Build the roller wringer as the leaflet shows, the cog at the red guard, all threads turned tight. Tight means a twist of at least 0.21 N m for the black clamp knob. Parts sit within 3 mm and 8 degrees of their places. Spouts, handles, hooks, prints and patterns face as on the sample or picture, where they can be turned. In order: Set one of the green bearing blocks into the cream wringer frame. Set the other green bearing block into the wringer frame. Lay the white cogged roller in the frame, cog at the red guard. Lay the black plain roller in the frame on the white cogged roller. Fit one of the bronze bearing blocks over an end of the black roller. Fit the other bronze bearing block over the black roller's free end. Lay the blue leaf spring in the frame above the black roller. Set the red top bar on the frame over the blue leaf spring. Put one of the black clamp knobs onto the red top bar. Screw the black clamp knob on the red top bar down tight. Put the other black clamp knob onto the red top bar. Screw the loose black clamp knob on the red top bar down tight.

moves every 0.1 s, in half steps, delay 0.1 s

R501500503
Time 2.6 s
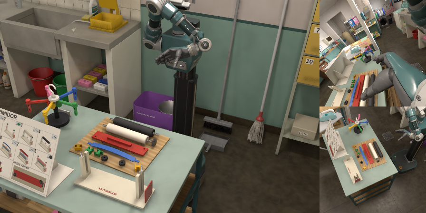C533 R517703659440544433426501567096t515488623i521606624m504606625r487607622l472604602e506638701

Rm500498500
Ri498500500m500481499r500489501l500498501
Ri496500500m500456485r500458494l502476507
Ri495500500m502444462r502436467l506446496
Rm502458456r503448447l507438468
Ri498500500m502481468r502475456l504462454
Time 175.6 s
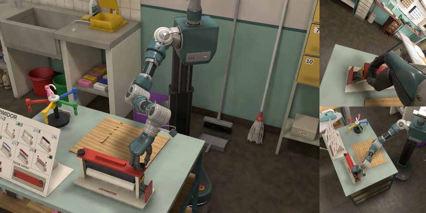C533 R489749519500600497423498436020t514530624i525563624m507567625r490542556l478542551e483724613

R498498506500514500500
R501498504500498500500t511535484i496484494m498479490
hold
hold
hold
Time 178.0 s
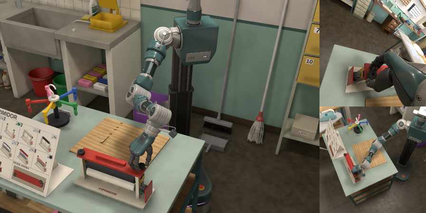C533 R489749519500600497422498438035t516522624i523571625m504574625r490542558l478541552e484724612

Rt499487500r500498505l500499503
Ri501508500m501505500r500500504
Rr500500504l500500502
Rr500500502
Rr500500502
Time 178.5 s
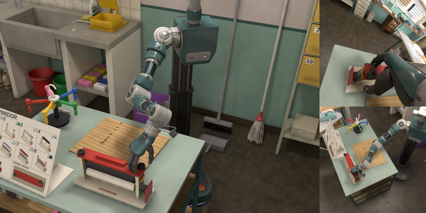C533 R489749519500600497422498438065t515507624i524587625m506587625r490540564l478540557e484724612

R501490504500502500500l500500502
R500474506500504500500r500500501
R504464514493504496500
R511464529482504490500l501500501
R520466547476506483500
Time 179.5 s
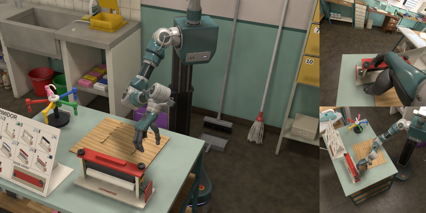C533 R497735536519592467417497444066t515506624i524587625m506587625r490540566l479540560e476735626

R527476569471504480500e487536563
R523480563473504480500
R517488548478502484500
R511494529485502488500
R506500513492502493500
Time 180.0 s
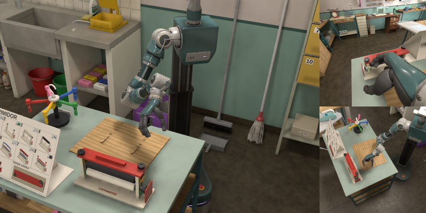C533 R503729551532577445415498448066t515506624i524587625m506586625r490540566l479540560e474745643

R502500505
hold
hold
hold
hold
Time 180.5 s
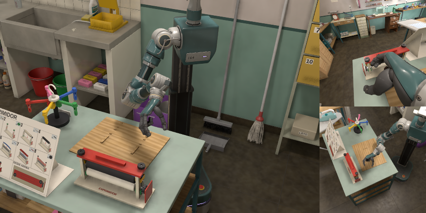C533 R503729551533575443414499449066t515506624i524587625m506586625r490540566l479540560e474746646

hold
hold
hold
hold
hold
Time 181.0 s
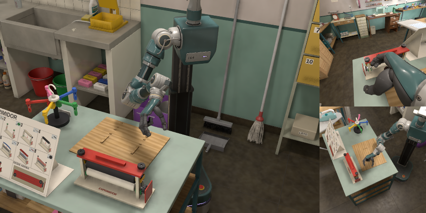C533 R503729551533575443414499449066t515506624i524587625m506586625r490540566l479540560e474746646

done
